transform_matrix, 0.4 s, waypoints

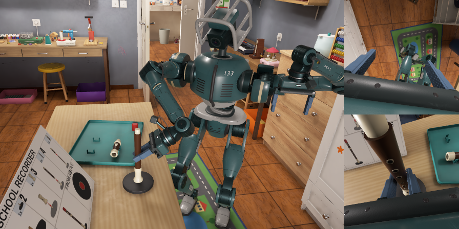R 616 -146 129, 44 -70 -55, -85 -53 0, 22. L 300 338 293, 0 0 -100, 27 -96 0, 110. Base. Camera 1323 271 718, -83 -33 -45, -39 92 4
right matrix: 0.293 -0.846 0.445 0.616 -0.468 -0.533 -0.705 -0.146 0.834 -0.002 -0.552 0.129; gripper: 0.022
left matrix: 0.964 0.267 0.003 0.300 0.267 -0.964 -0.001 0.338 0.003 0.002 -1.000 0.293; gripper: 0.110
base: 0.000 0.000 0.000

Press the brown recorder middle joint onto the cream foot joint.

right matrix: 0.303 -0.844 0.442 0.616 -0.474 -0.536 -0.698 -0.146 0.827 0.002 -0.563 0.129; gripper: 0.048
left matrix: 0.966 0.259 0.002 0.301 0.259 -0.966 -0.002 0.338 0.002 0.002 -1.000 0.292
